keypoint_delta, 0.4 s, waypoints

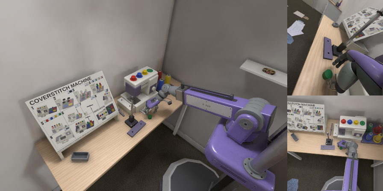R 126 864 774, 0 100 0, -93 0 -36, 44, tips 15 18 122, 24 77 123, 6 77 123, -9 31 78, -18 32 70. Base. Camera 921, 6 66 75, 100 -8 0

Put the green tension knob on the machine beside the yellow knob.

R500528500495501500503500503t500500500i500500500m500500500r500500500l501500500 B500500500
